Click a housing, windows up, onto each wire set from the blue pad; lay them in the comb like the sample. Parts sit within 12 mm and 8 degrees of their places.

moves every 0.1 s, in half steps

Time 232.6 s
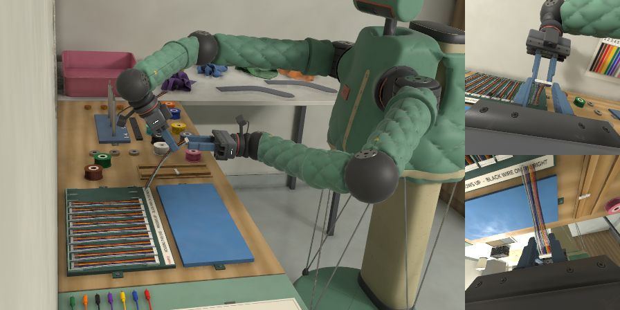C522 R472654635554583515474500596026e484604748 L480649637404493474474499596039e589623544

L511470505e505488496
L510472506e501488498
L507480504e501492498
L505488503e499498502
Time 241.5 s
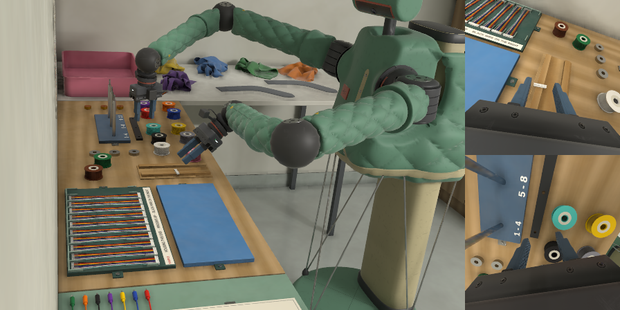C522 R434676757497600504576500565051e502592856 L475678674429564472463500593044e550619572

R498496635498534499504
R497496637498534499500
R497496637499534497500e555516567
R498496635501534498500e555514563
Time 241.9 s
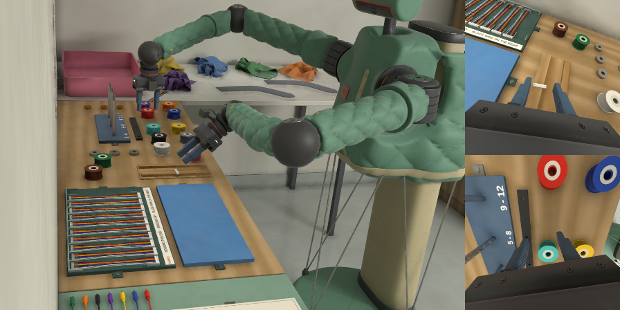C522 R433675785499600503590500544055e516596874 L475678674429564472463500593044e550619572

R497496630500534500504e554516557
R499498631500534500500e553518552
R497498637500536500500e556520551
R498496633498534499500e551520543
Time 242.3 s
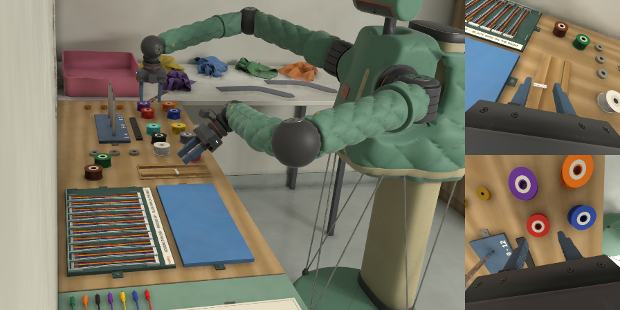C522 R432676813500600503598500521059e529599888 L475678674429564472463500593044e550619572

R497494634498534499504e550518541
R498496633500534500500e546516533
R498494633500534500500e545512530
R498496633499534502500e540518527
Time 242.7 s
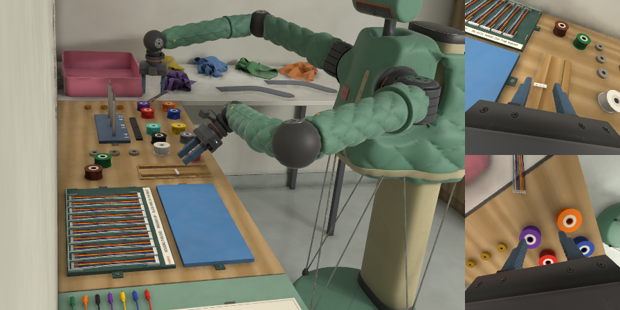C522 R431676840501600501600499497063e542603897 L475679674429564472463500593044e550619571

R497496630499532502504e531516522
R498508633500534500500e526514516 L503498499
R498518621500532500500e515514509
R497528588499522502500e505510503
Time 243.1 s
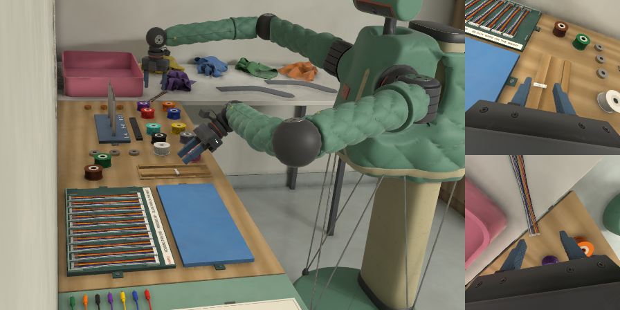C522 R430678866501600500597499474067e550606902 L475679674429564472463500593044e550619571

R501536552499512502500
R503526518502506501500
hold
hold
